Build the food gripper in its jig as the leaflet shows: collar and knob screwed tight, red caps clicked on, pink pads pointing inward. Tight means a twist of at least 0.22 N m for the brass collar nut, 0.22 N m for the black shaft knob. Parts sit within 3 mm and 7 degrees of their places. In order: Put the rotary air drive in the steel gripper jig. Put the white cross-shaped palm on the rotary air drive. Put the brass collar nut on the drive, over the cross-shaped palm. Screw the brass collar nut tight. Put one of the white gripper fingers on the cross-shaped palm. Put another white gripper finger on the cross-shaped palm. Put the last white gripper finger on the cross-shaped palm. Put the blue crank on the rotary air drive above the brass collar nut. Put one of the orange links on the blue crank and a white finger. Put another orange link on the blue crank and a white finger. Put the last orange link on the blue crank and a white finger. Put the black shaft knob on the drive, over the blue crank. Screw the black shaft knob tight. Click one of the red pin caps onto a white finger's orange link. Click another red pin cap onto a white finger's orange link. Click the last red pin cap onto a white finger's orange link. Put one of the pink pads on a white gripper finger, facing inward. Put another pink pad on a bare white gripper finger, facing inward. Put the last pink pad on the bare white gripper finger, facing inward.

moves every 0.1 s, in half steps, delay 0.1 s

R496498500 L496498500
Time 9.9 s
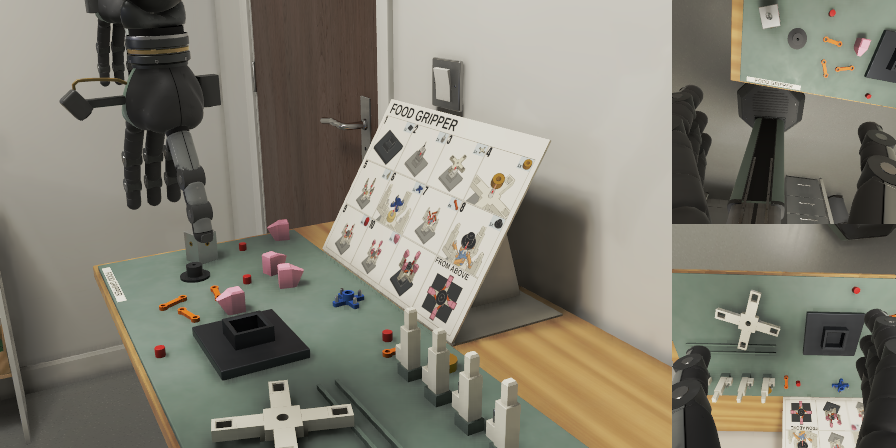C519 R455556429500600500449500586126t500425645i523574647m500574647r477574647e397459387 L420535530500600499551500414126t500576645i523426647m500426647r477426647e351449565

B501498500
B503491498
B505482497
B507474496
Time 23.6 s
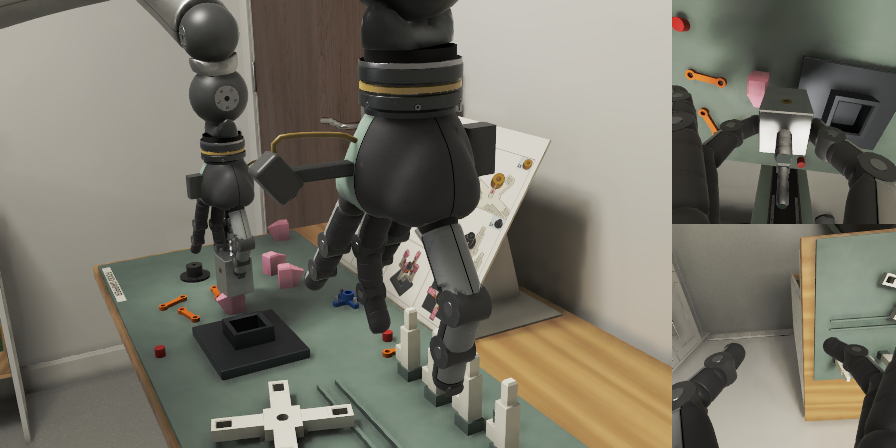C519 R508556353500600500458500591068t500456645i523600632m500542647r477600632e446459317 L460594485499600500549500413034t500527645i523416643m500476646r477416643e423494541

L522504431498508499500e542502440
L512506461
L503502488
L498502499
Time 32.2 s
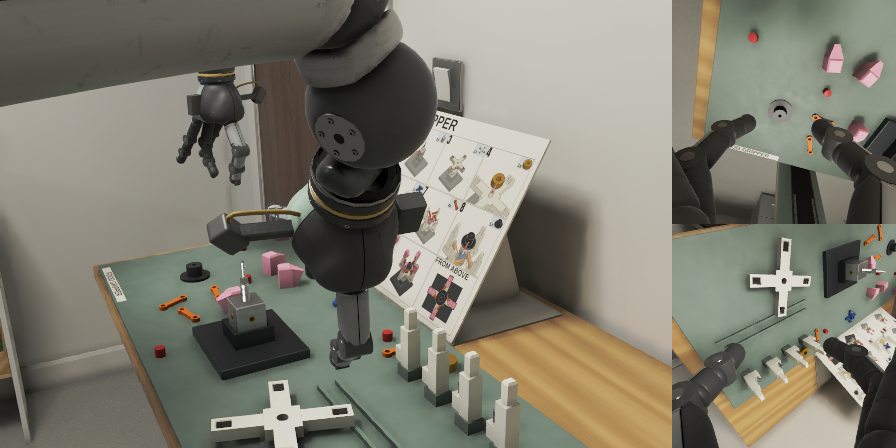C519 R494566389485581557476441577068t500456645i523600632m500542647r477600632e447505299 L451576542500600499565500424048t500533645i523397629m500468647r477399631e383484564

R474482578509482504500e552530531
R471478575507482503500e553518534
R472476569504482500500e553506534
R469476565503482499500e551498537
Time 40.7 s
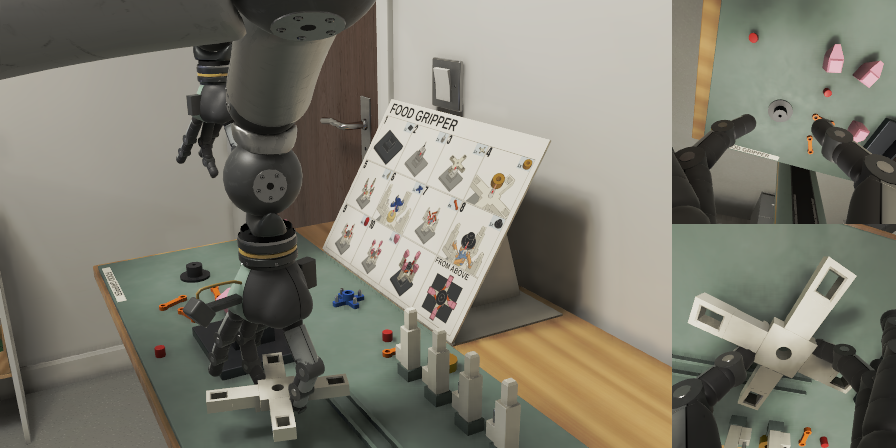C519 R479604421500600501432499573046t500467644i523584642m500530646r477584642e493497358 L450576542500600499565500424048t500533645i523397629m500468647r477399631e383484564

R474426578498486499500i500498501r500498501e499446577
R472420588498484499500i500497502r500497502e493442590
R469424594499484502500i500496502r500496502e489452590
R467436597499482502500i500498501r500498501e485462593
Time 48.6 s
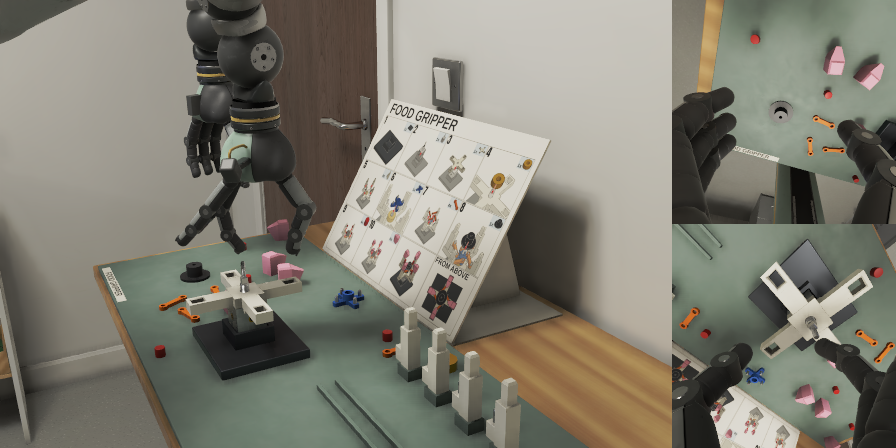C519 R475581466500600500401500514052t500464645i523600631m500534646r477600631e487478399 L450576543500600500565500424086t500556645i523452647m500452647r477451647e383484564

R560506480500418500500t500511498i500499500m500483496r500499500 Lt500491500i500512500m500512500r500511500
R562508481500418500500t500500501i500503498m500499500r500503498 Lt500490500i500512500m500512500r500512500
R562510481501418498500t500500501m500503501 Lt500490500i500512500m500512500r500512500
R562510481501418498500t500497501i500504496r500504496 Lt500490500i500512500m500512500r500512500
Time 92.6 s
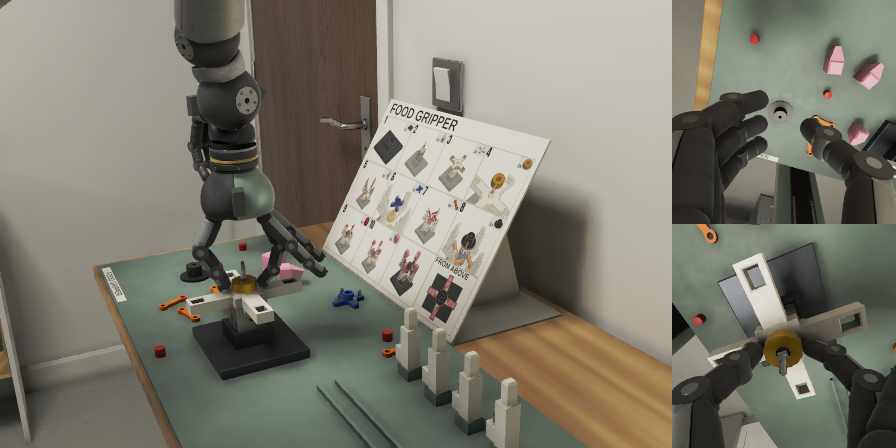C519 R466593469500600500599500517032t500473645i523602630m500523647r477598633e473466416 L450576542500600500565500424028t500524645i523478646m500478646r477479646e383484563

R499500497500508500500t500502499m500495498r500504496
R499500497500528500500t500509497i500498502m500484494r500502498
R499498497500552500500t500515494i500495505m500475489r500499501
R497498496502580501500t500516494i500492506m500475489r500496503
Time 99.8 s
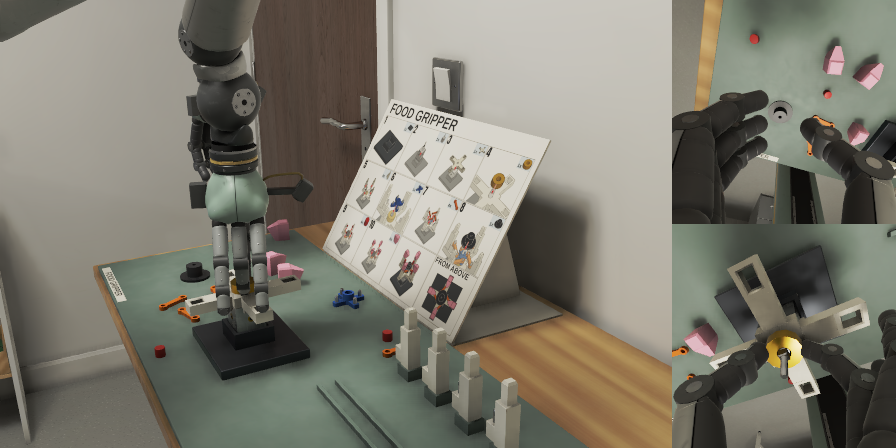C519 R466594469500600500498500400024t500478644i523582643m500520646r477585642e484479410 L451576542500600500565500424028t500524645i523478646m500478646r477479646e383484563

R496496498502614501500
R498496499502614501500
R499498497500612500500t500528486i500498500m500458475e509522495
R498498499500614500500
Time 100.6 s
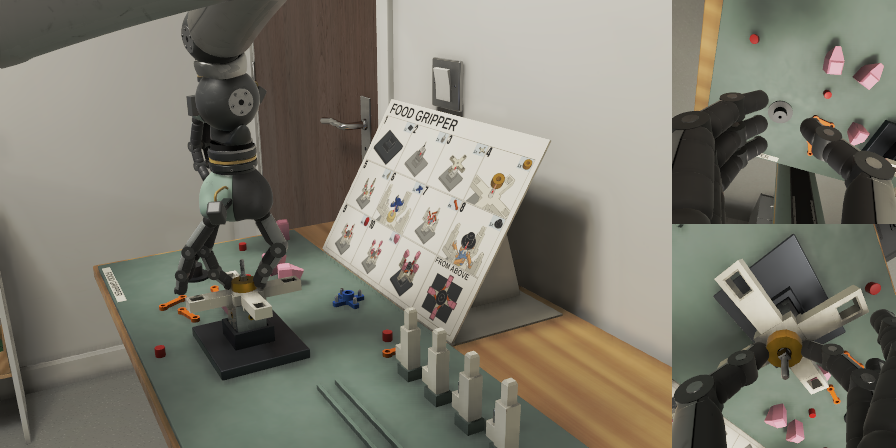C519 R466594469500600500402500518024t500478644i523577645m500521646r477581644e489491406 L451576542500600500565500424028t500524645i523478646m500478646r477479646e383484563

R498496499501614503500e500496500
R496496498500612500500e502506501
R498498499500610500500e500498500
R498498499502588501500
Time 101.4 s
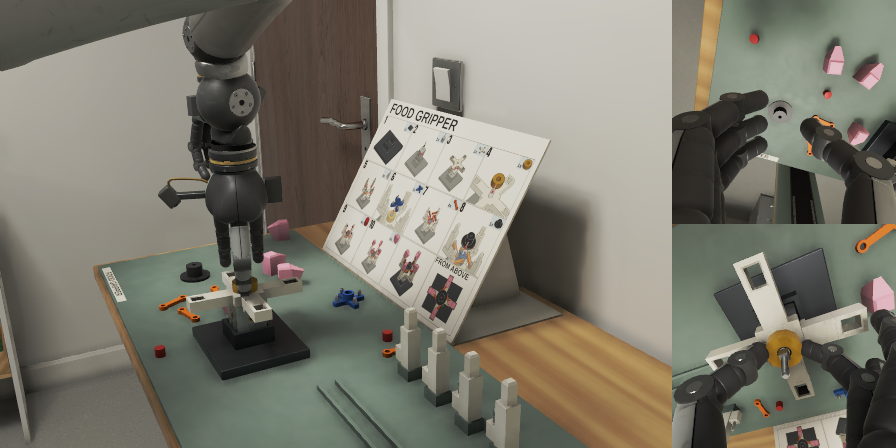C519 R466594469500600500487500599024t500478644i523578645m500520646r477581644e489492406 L451576542500600500565500424028t500524645i523478646m500478646r477479646e383484563

R498496499502504501500t500522491m500467484
R498496499502506501500t500508498m500488496
R498494499500500500500t500499500m500500501
R499494497500492500500m500500499
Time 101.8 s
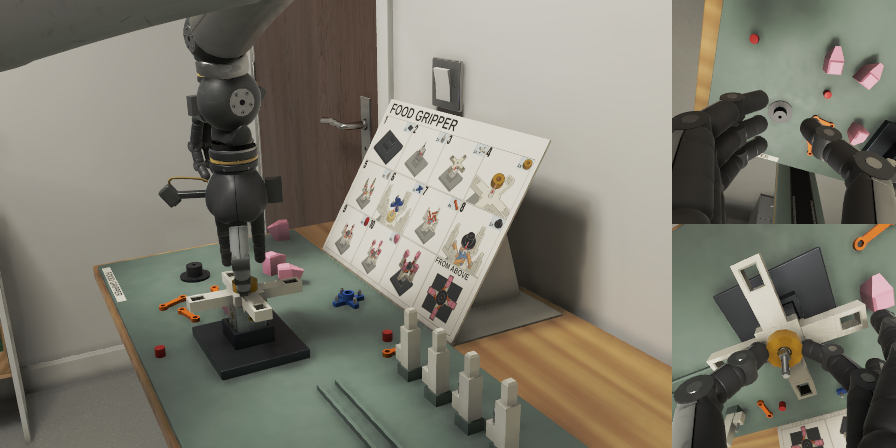C519 R466594469500600500490500599026t500478644i523578645m500521646r477581644e489493406 L451576542500600500565500424028t500524645i523478646m500478646r477479646e383484563

R499494497502476501500t500499499m500500499
R500494496503456499500m500500499
R500494496501434498500t500498500i500503499m500503500r500503499
R500494496500416500500t500494500i500510495m500506500r500509495e493478506
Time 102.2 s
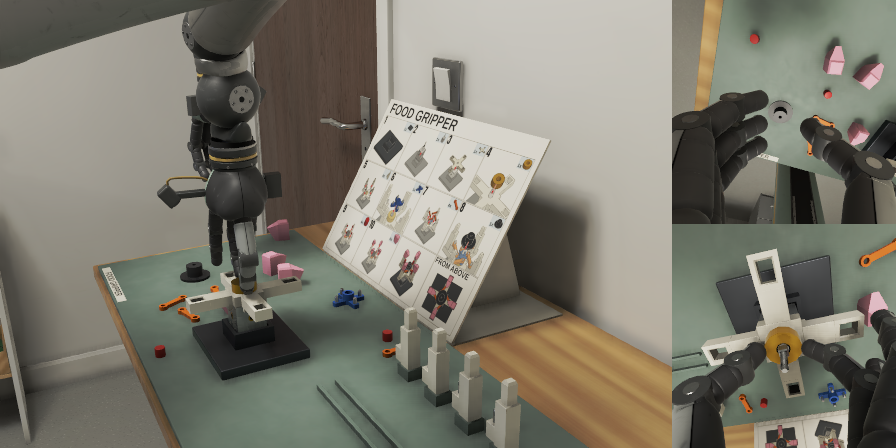C519 R466592469500600501466499594030t500475644i523578645m500523646r477581644e489491406 L450576542500600500565500424028t500524645i523478646m500478646r477479646e383484563

R499498497500406500500t500493500i500514493m500506500r500510493
R499498497500406500500t500494500i500514492r500508494
R497500496500406500500t500498501i500513492r500512491e489476508
R499498497501406498500i500511492r500513490
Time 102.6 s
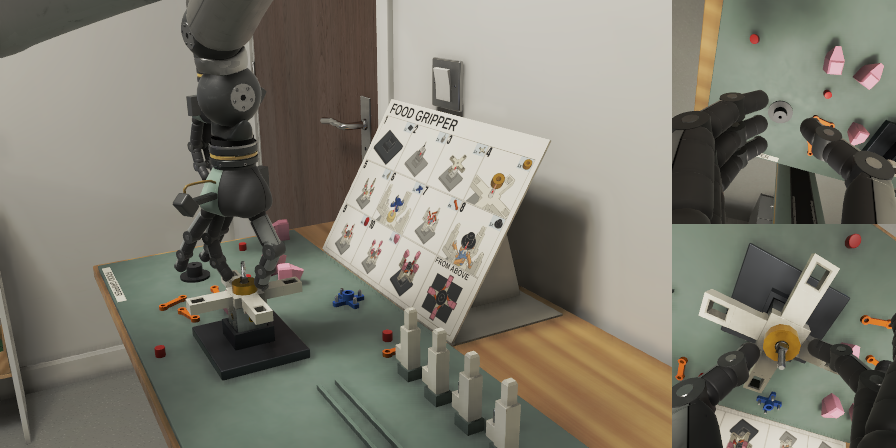C519 R466592469499600500413499550042t500469644i523592638m500529646r477589640e488487407 L451576542500600500565500424028t500524645i523478646m500478646r477479646e383484564

R500500496501406498500i500508493
R500504496500410500500i500505496m500499500r500507494
R497506496500424500500t500504500m500496500
R497504496500446500500t500508500m500492501r500502498e491488509
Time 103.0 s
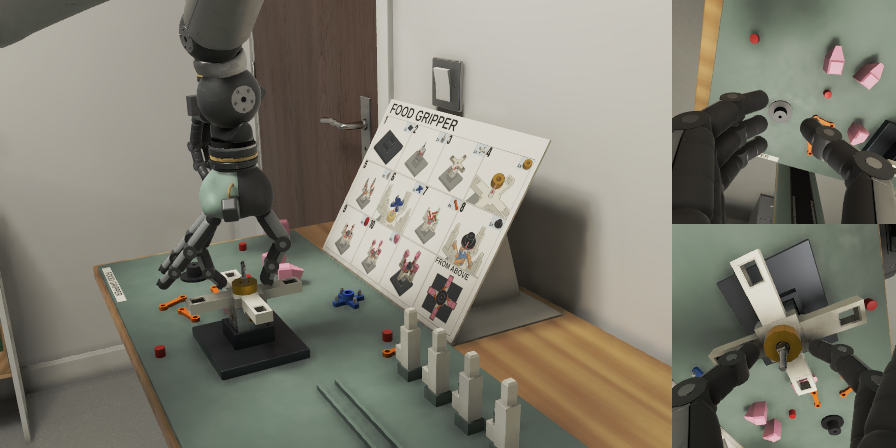C519 R466593469499600500401499483042t500469645i523599632m500529646r477601630e485482408 L450576542500600500565500424028t500524645i523478646m500478646r477479646e383484563

R497500496500468500500t500510500m500490501
R499498497501486498500t500509498i500501499m500489497r500499500
R499498497501498498500t500519493i500498501m500474488r500498502
R499500497500510500500t500528486i500495504m500460476r500495504
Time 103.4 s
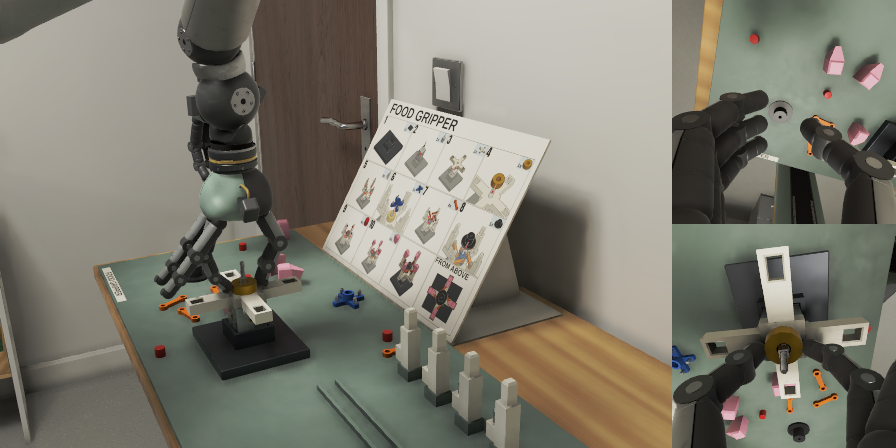C519 R466593469500600500407500463029t500475645i523600631m500522647r477600632e484480409 L451576542500600500565500424028t500524645i523478646m500478646r477479646e383484563

R499498497500528500500t500529486i500493505m500460477r500494504
R499496497502546501500t500532484i500495504m500457474r500493505
R498496499502572501500i500497502m500456474r500493505
R498496499500594500500i500499501m500456473r500493504e507520499
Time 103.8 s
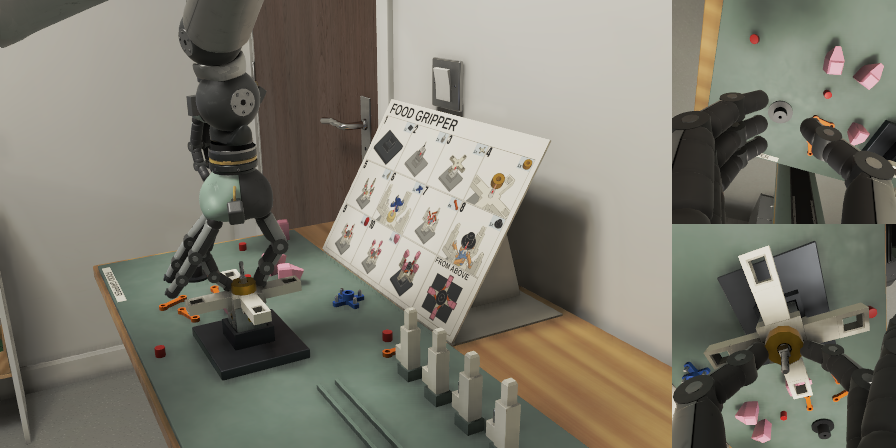C519 R466594469500600501401500489025t500478644i523590639m500521645r477593637e485482409 L451576542500600500565500424028t500524645i523478646m500478646r477479646e383484563

R499498497500602500500r500493504
R498498499500600500500i500498501r500494504
R499498497500584500500t500528487m500459477r500493504
R497498496500558500500t500523491i500498501m500466483
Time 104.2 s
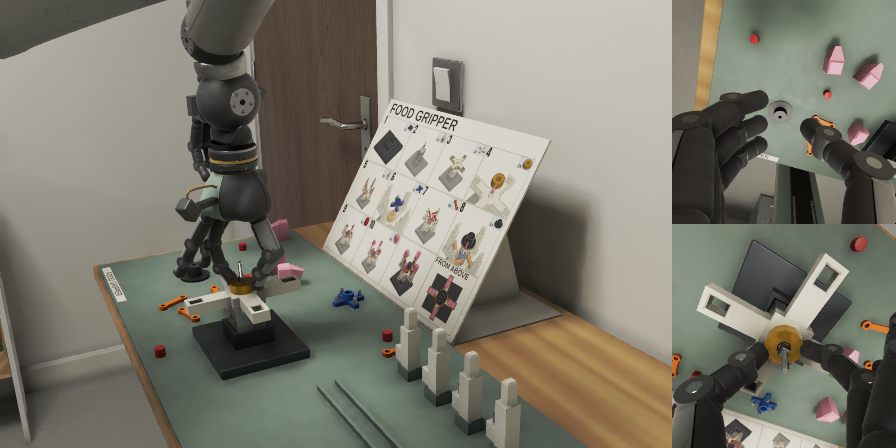C519 R466593469500600500419500559024t500478644i523589640m500520645r477585642e487487407 L451576542500600500565500424028t500524645i523478646m500478646r477479646e383484563

R497498496500530500500t500526489i500497502m500462480r500497501
R498498499500512500500t500529487i500496502m500458476r500498500
Rt500530485m500457474r500498500e499494502
Ri500498501r500497501
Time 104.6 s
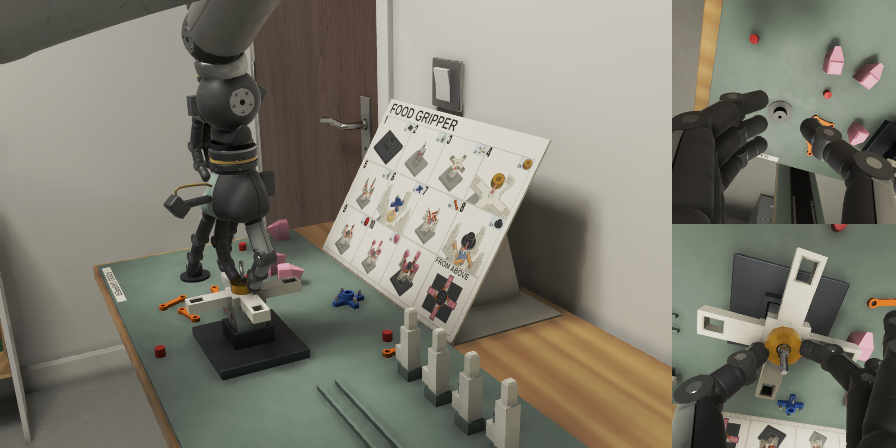C519 R466594469500600500433500574024t500478644i523585642m500520645r477580644e488489407 L451576542500600500565500424028t500524645i523478646m500478646r477479646e383484564

Ri500497501m500458475
R496496498500504500500
R498496499500524500500
R498498499502546501500i500496502
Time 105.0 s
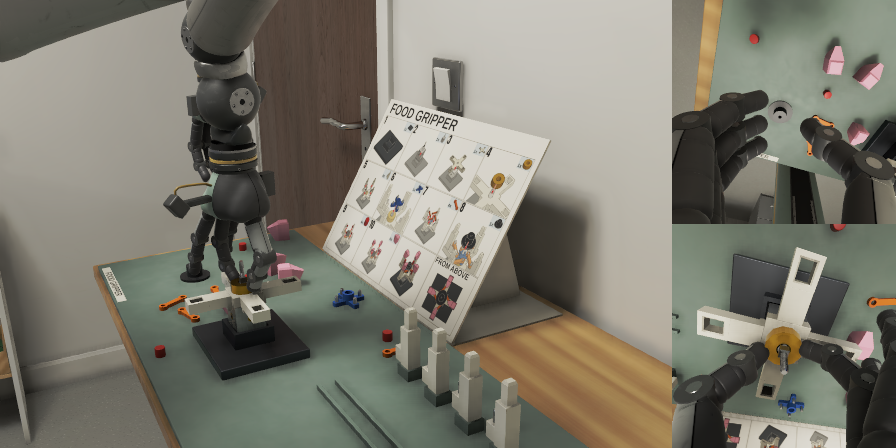C519 R466593469500600500435500576024t500478644i523581644m500520645r477578645e488488407 L451576542500600500565500424028t500524645i523478646m500478646r477479646e383484563

R498498499502554501500
R497498496500552500500
R498498499500534500500
R498498499500516500500
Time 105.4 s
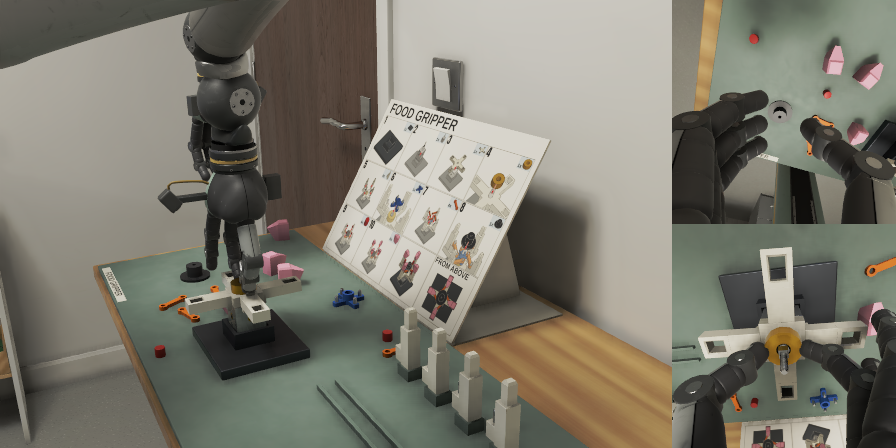C519 R466593469500600500464500593025t500478644i523578645m500521646r477577645e489491406 L451576542500600500565500424028t500524645i523478646m500478646r477479646e383484563

Rt500531485m500456474
hold
Rt500525490m500465483
Rt500509497m500487496
Rt500499500m500500501
Rm500501500
hold
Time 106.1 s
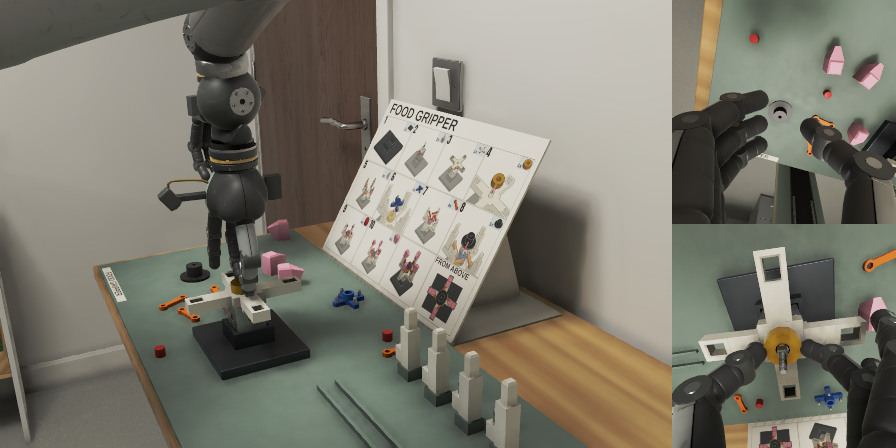C519 R466593469500600500467500594029t500475644i523578645m500522647r477577645e489492406 L451576542500600500565500424028t500524645i523478646m500478646r477479646e383484564

Rt500500499m500500499
Rt500498499m500502499
Rt500495500i500508496m500506500r500508496
Rt500494500i500514492m500506500r500514492
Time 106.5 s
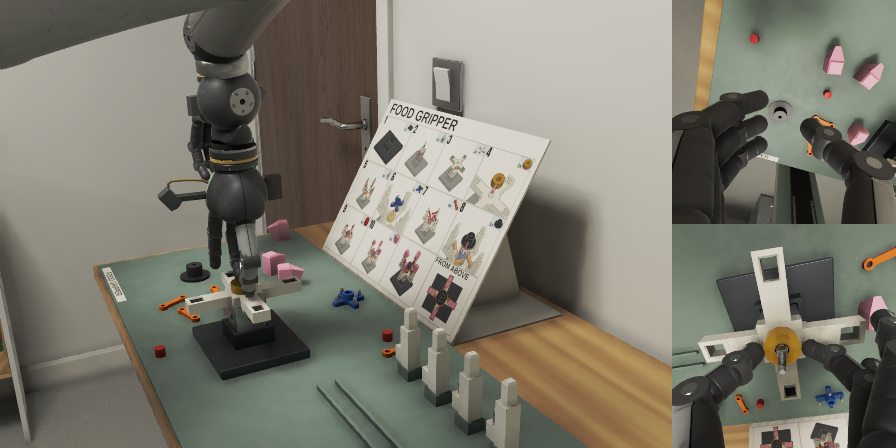C519 R466593469500600500468500595033t500473644i523578645m500523646r477578645e489492406 L451576542500600500565500424028t500524645i523478646m500478646r477479646e383484564

Rt500495501i500517489r500514492
Rt500497501i500516489r500513492
Rt500500501i500512491r500510493
Rt500501500r500508494
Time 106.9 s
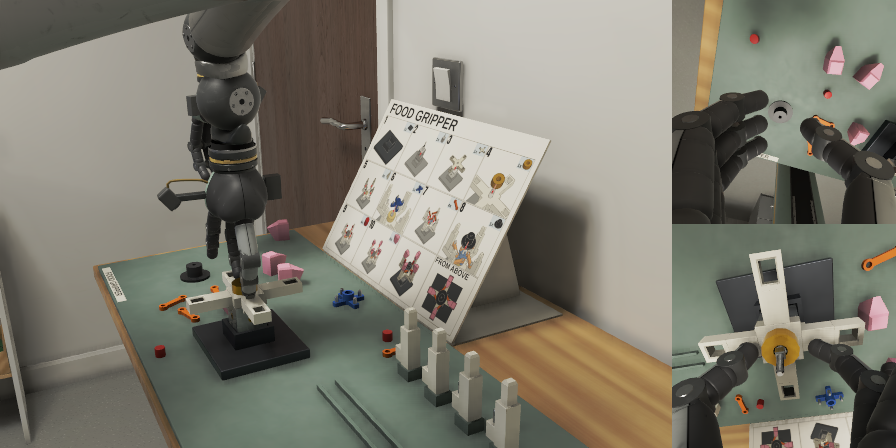C519 R466593469500600500468500595043t500468645i523596634m500529646r477593636e489492406 L450576542500600500565500424028t500524645i523478646m500478646r477479646e383484564

Ri500504496m500500501r500507495
Ri500503498
R499496497t500498500m500502500r500503497
R499490497t500494500m500506500
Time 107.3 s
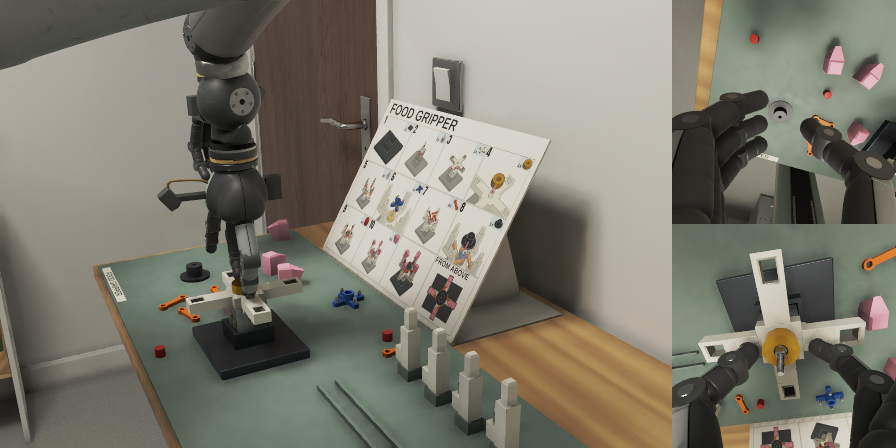C519 R466593469500600500468500595042t500469645i523602629m500529647r477602630e489492406 L451576542500600500565500424028t500524645i523478646m500478646r477479646e383484563

R499484497500498500500t500491500m500509500
R498488495500492500500t500489500m500511500r500504496
R496494494500488500500t500488500m500512500r500504496
R498498495t500487500m500512500r500504496
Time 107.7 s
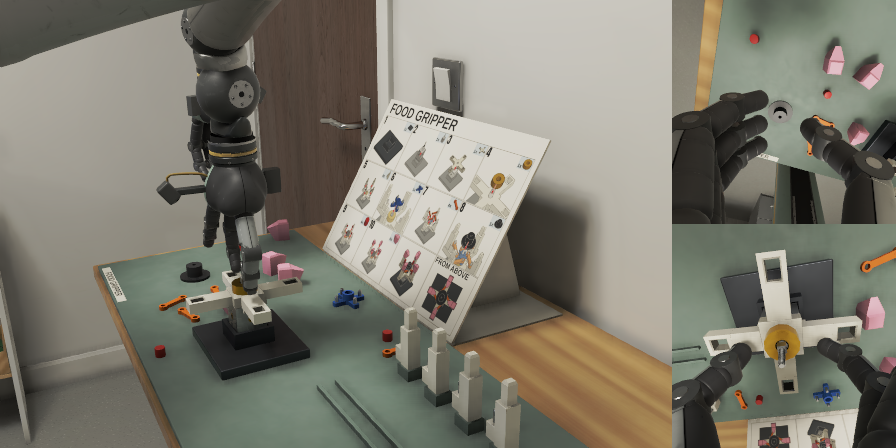C519 R466591469500600500465500593060t500461645i523603629m500538647r477599632e489490406 L450576542500600500565500424028t500524645i523478646m500478646r477479646e383484563

R499502497t500487500m500513500r500504496
R499512497t500487500m500512500r500504496e500504504
R499524497t500487500m500512500r500504496e498508508
R499526497t500487500m500511500e502516505
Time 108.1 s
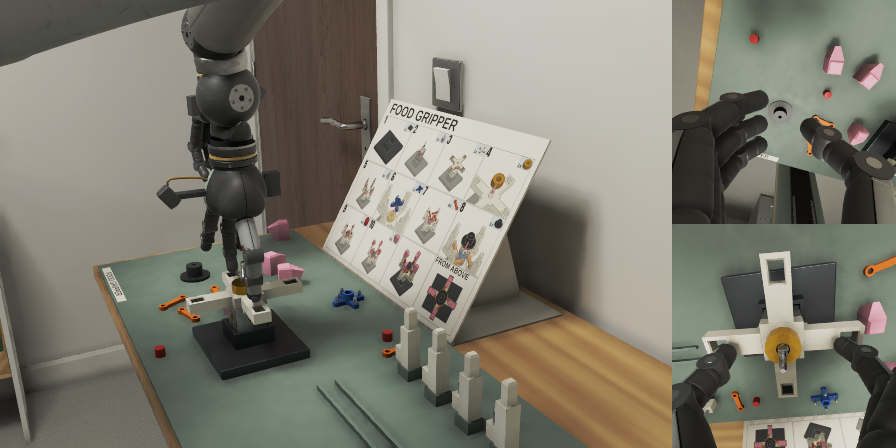C519 R466593469499600500463500593088t500447645i523603629m500553647r477599633e489490406 L451576542500600500565500424028t500524645i523478646m500478646r477479646e383484563

R497522496
R497522496502498501500t500492500m500505500
R497526496502496501500t500495499m500505499r500504496
R497518496502492501500t500497500
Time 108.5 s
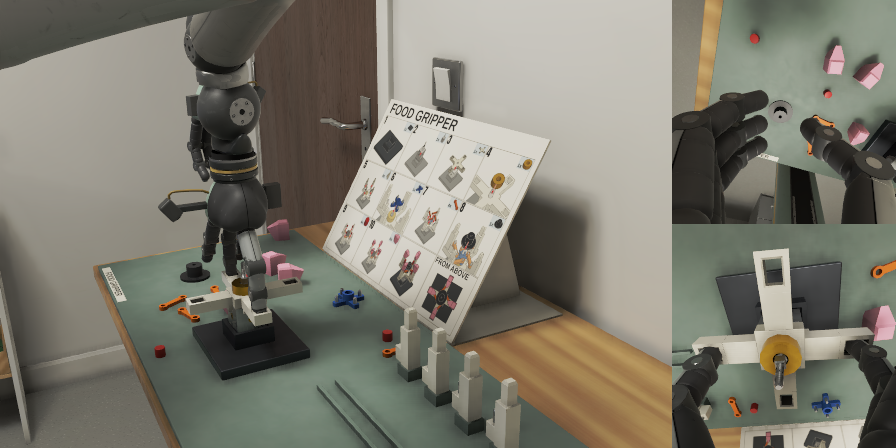C519 R466597469500600500462500592107t500435645i523603629m500560647r477598633e489493407 L450576542500600500565500424028t500524645i523478646m500478646r477479646e383484563

R497516496502488501500t500499500m500506499
R497516496504484502500m500507499
R498516495504482502500r500504496
Rm500509498
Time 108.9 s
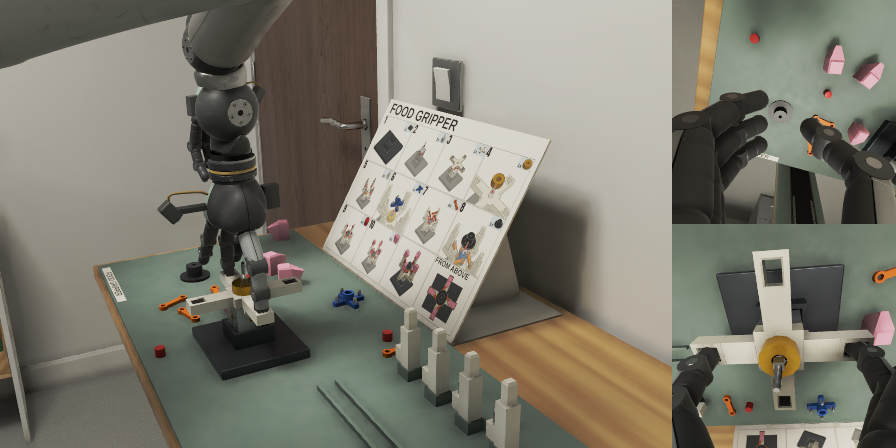C519 R466597469501600499457501590107t500434644i523603629m500559647r477598633e488493408 L450576542501600500565500424028t500524645i523478646m500478646r477479646e383484563

R498516495503486504500t500500501m500509498
Rt500500501m500510498
Rt500500501r500506494
Rm500510497
R497516496505482503500t500500501m500510497
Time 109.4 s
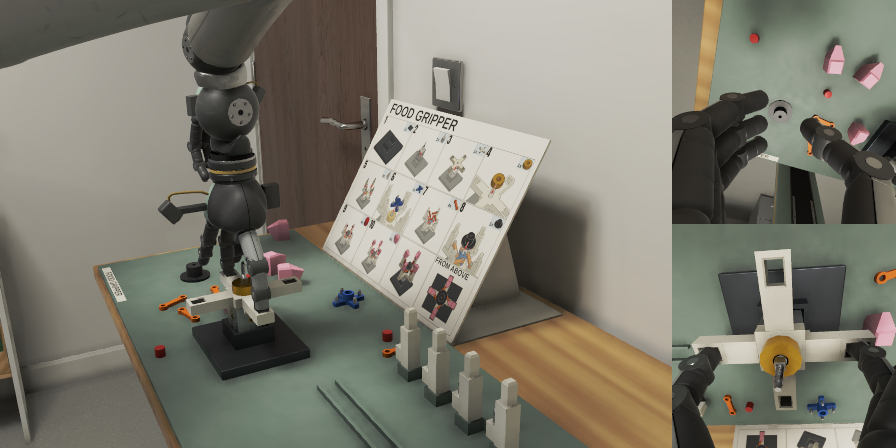C519 R466597469501600498457502590107t500435645i523603629m500560647r477598633e488493408 L450576542500600500565500424028t500524645i523478646m500478646r477479646e383484563

R497516496505480503500m500511497r500504496
hold
R497516496505482504500m500512497
hold
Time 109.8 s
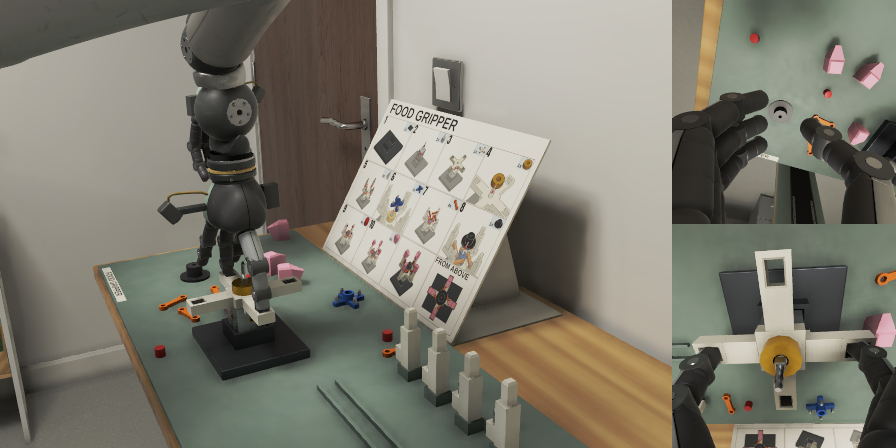C519 R466597469501600498456502590107t500436645i523603629m500560647r477599633e488493409 L450576542500600500565500424028t500524645i523478646m500478646r477479646e383484563

Rm500512497
R497514496505484503500m500513497r500504496
R497506496505492503500
R496494498506498505500
R496480498506498505500m500512496
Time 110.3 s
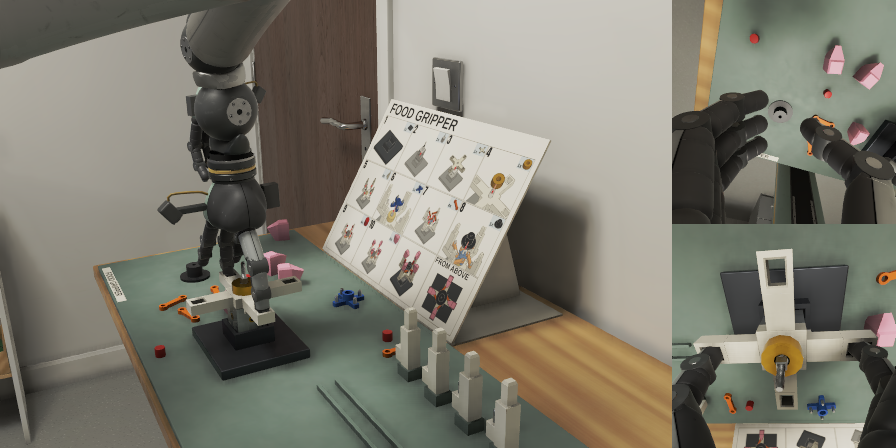C519 R466597468502600498457503590107t500437645i523603629m500562647r477598633e488493409 L450576542500600500565500424028t500524645i523478646m500478646r477479646e383484563

R496466500505496503500t500498500m500512496r500504496
R496460500
R497466496502498501500t500502500m500494502e498476490
Rt500508501i500498502m500482505r500502498
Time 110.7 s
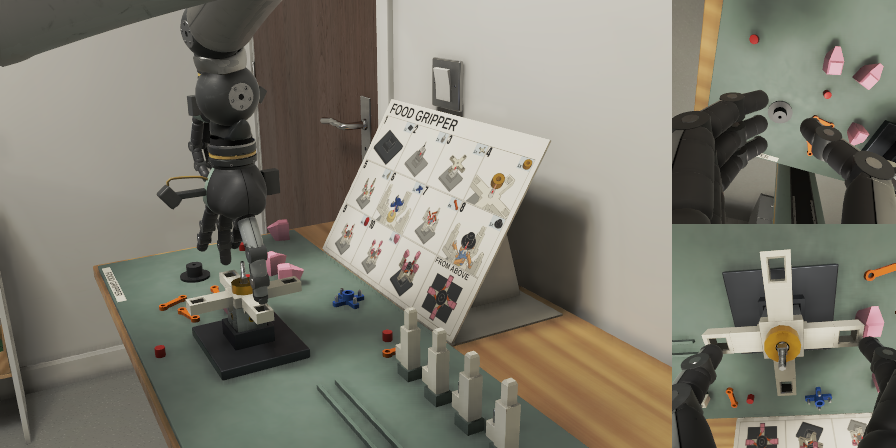C519 R466591469500600500457500590119t500435646i523603629m500573644r477598633e489490406 L451576542500600500565500424028t500524645i523478646m500478646r477479646e383484563

Rt500500499i500500499m500491503r500505496
Rt500503501i500499500m500490503r500504496
Rt500508501i500497503m500485502r500502499
Rt500514502i500495504m500477502r500496503
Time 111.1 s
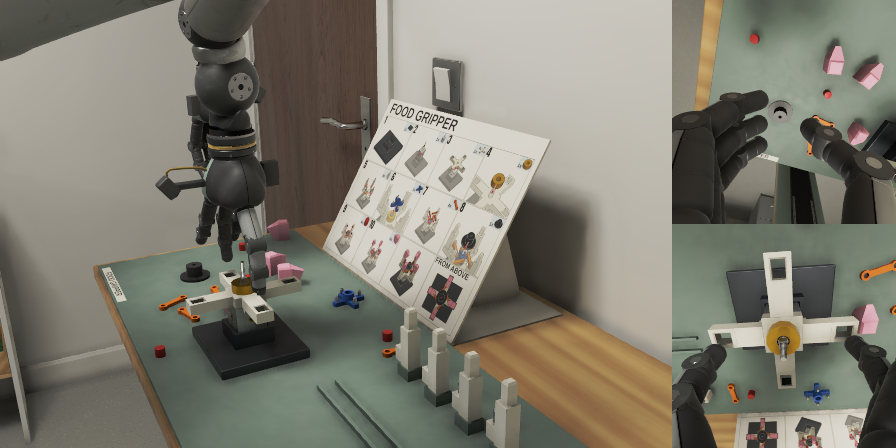C519 R466589469499600500457499590104t500439646i523600631m500561648r477599633e488488405 L451576542500600500565500424028t500524645i523478646m500478646r477479646e383484563

Rt500496499i500504496m500505498r500504496
hold
Rm500517497
R499500497
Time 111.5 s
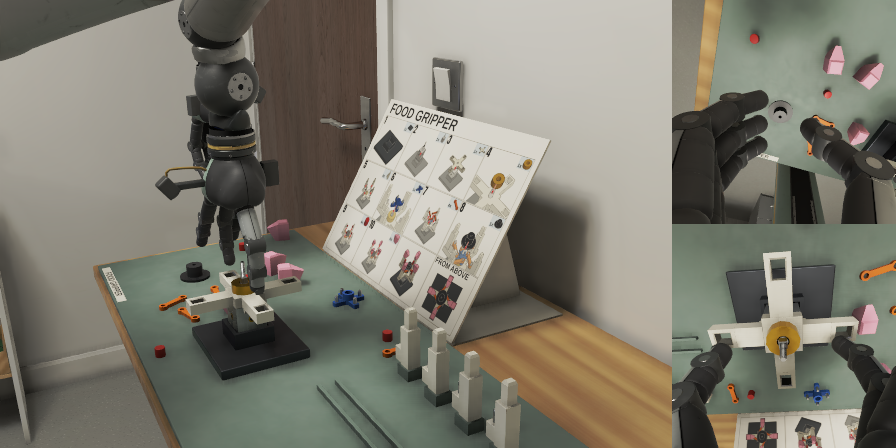C519 R465589469499600500457499590095t500441646i523600632m500554648r477600631e488488405 L450576542500600500565500424028t500524645i523478646m500478646r477479646e383484564

hold
hold
hold
R499474497
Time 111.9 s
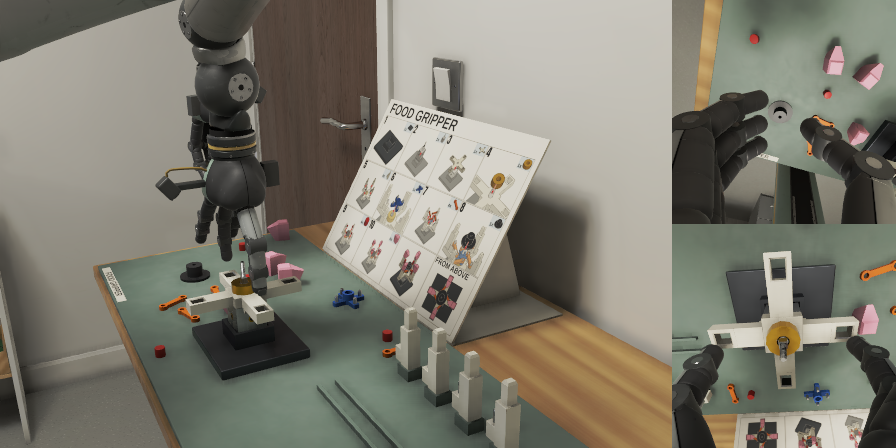C519 R466589469499600500457499590108t500437645i523602629m500562647r477603629e488488405 L451576542500600500565500424028t500524645i523478646m500478646r477479646e383484563

R503454495500496500500t500503500m500498500
R525454485500478500500t500507500m500494500
R551470475500458500500t500510500m500491500
R576486465500438500500t500510500m500489500
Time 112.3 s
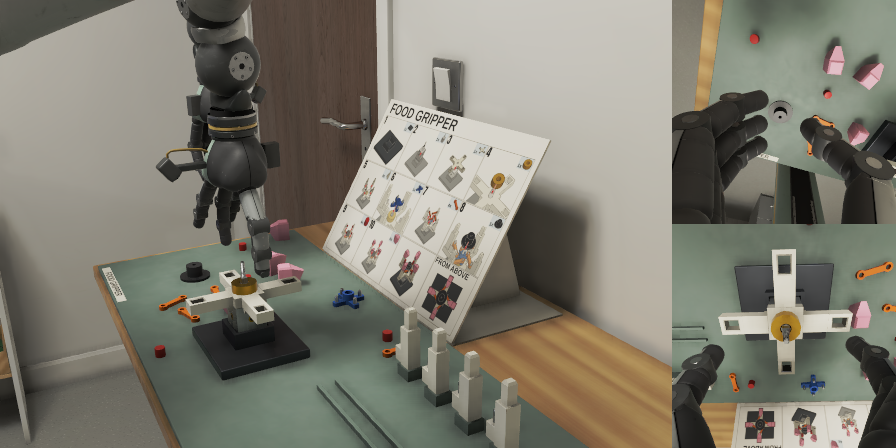C519 R468582468499600500450499587104t500438645i523603629m500560646r477603629e488483402 L450576542500600500565500424028t500524645i523478646m500478646r477479646e383484563

R590502458500426500500t500508500m500489500e504486458
R595512458501422498500t500506500m500488500e503488461
R593516458501420498500t500505500m500488500e504496469
R594518456501416498500t500506499m500488500e504498473
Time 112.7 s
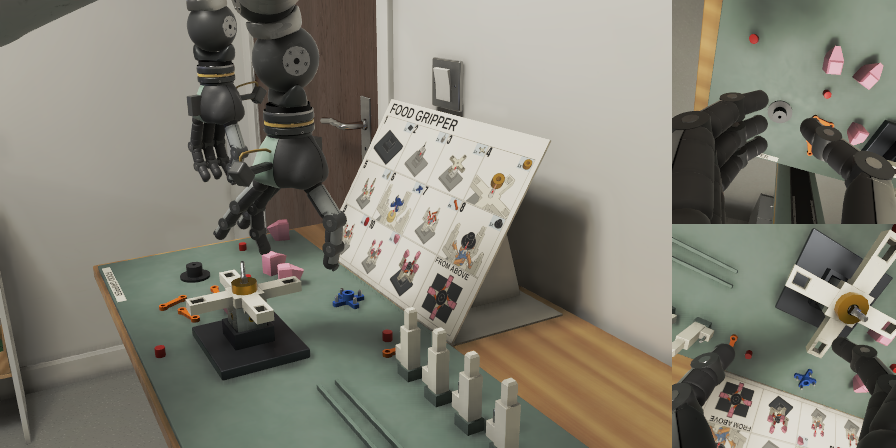C519 R486582460499600501414499550082t500448645i523603629m500548646r477603629e489480392 L451576542500600500565500424028t500524645i523478646m500478646r477479646e383484563

R593520457501418498500t500507499m500488500e502498481
R592520459501420498500t500509500m500488500e504508486
R589518460501424498500t500509500m500488500e509522485
R571518467500438500500t500509500m500490500e511530490
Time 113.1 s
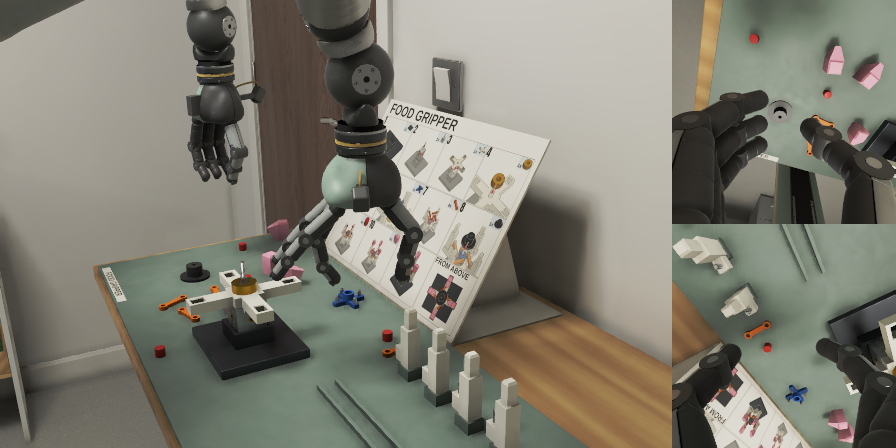C519 R507586451499600501400499491062t500454645i523603629m500534646r477603629e490479386 L450576542500600500565500424028t500524645i523478646m500478646r477479646e383484564

R543516478500460500500t500510500m500495500e511530496
R520510490499480497500t500511500m500497500e506520501
R504502495499494497500t500512500
Rt500503500i500500501m500495499r500500501
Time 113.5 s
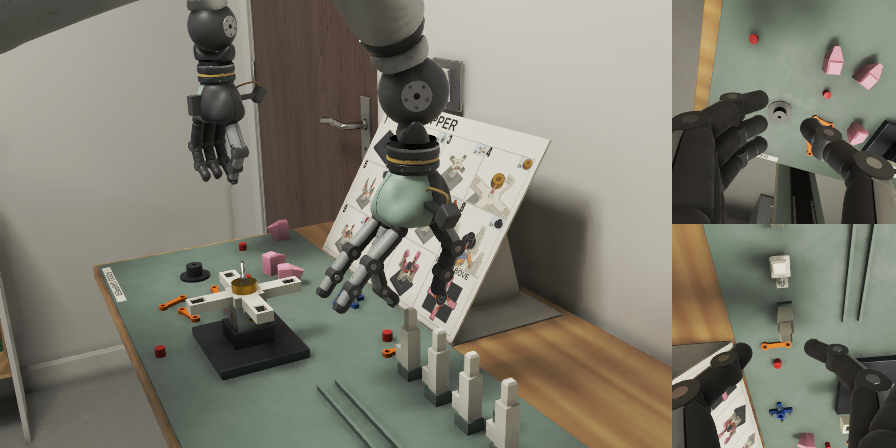C519 R519590446499600500409499459043t500464645i523603629m500525646r477603629e492485384 L451576542500600500565500424028t500524645i523478646m500478646r477479646e383484564

Rt500512497i500497503m500479493r500497503
Rt500502500i500500501m500500501r500500501
Rt500504500m500504501
R497510496i500501499m500511503
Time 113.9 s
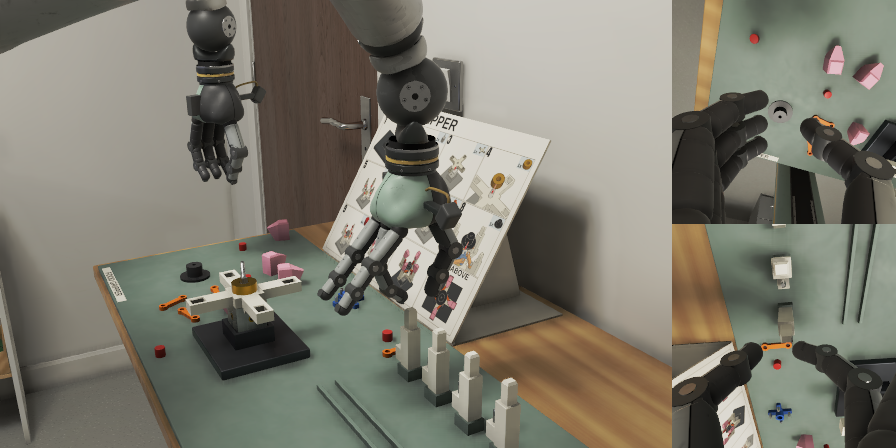C519 R519590446500600500409500458022t500474644i523602630m500513643r477601631e492485384 L450576542500600500565500424028t500524645i523478646m500478646r477479646e383484564

R494528495500504500500
R492540494i500502498
R495542496501502498500
R499536497
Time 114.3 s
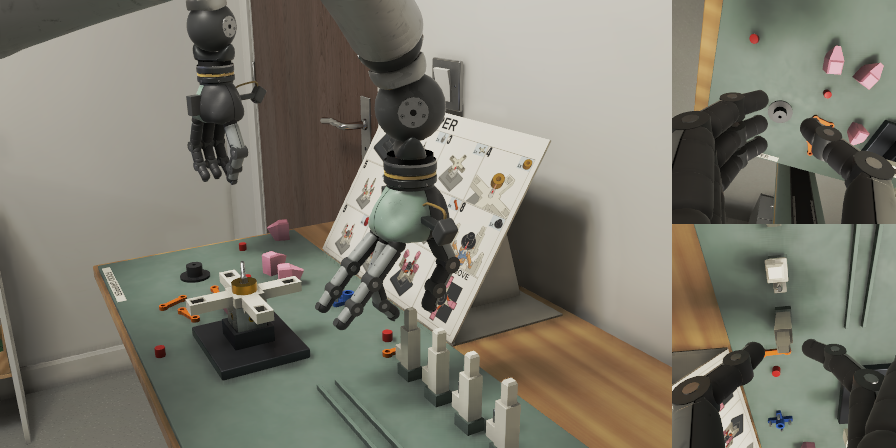C519 R518595445499600500408499460032t500474645i523600631m500524646r477602629e493488384 L451576542500600500565500424028t500524645i523478646m500478646r477479646e383484564

R499532497e507536503
R496522498e507534499
R497510496
hold
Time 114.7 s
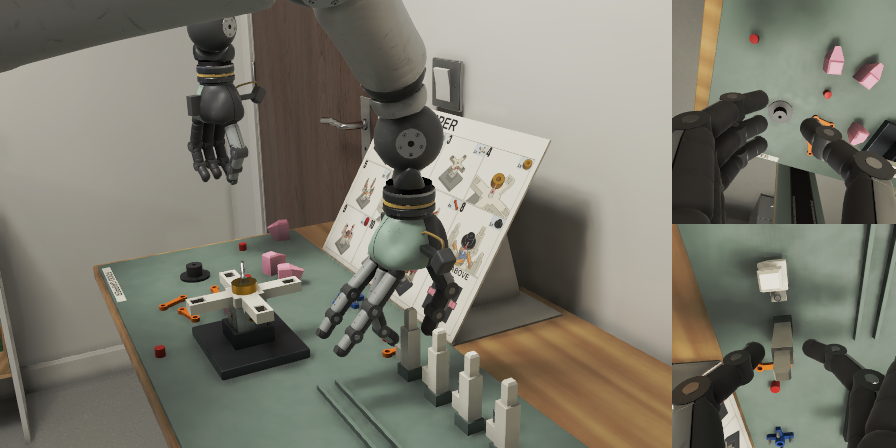C519 R518603445500600500408500460032t500474645i523601631m500524646r477602629e494494384 L451576542500600500565500424028t500524645i523478646m500478646r477479646e383484564

hold
Rt500503500i500502498m500497500
Rt500506500m500494500
Rt500509500m500490500
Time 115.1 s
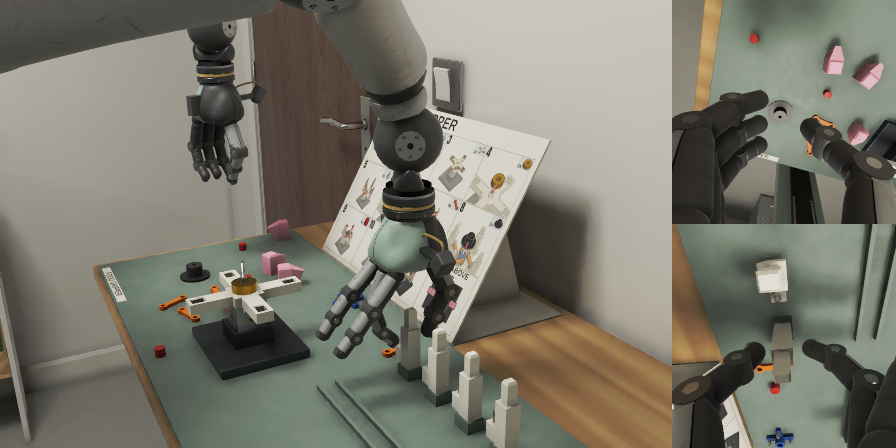C519 R518603445500600500408500460030t500475645i523600631m500523646r477602629e494495384 L451576542500600500565500424028t500524645i523478646m500478646r477479646e383484564

Rt500506500m500496500
Rt500507498i500501499m500490497r500498502
Rt500500501i500503497m500499500r500501500
Rt500500501
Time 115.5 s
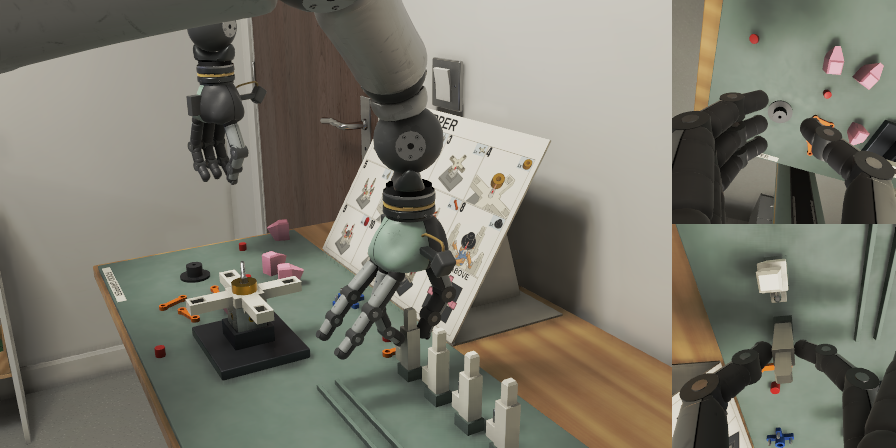C519 R518603445500600500408500460015t500482644i523600632m500515646r477602630e494495384 L451576542500600500565500424028t500524645i523478646m500478646r477479646e383484564

Rt500509497i500502498m500488495r500498502
Rt500519492i500499501m500473487r500495504
Rt500526487i500495504m500464479r500493506
Rt500524488i500494505m500466480r500493506
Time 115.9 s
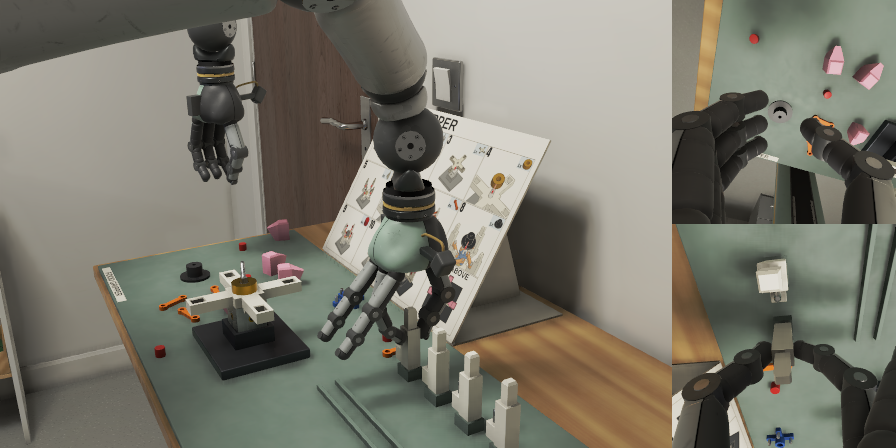C519 R518603445500600500408500460012t500483644i523598633m500513645r477599632e494495384 L451576542500600500565500424028t500524645i523478646m500478646r477479646e383484564

Rt500524488i500493505m500466480r500494505
Ri500494504r500494505
Rr500495504
Ri500495503
